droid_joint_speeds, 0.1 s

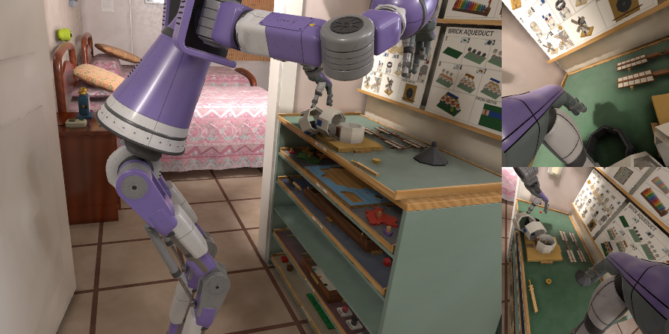R joints 99 59 -50 96 92 -82 -11, 530 -250 1130, 0 0 -100, 70 71 0, 96, tips 15 -10 124, 23 105 125, 7 105 126, -10 40 66. L joints 107 55 -100 93 47 -66 83, 592 321 921, 1 0 -100, -86 -51 0, 96, tips 15 12 123, 24 -102 126, 6 -106 125, -10 -40 66. Torso joints 452. Base. Camera -155 -1138 1235, 28 89 -35, 96 -28 5

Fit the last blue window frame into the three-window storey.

[0.00, -0.01, 0.00, -0.02, -0.01, 0.00, -0.01, 0.00, 0.000, 0.000, 0.000, 0.000, 0.000, 0.000, 0.000, 0.000, 0.000, 0.000, 0.000, 0.000, -0.27, -0.09, -0.02, -0.16, -0.20, 0.20, 0.14, 0.00, 0.000, -0.012, -0.003, -0.002, 0.009, 0.006, 0.000, 0.000, 0.000, 0.000, 0.000, 0.000, 0.000, 0.000, 0.000, 0.00]
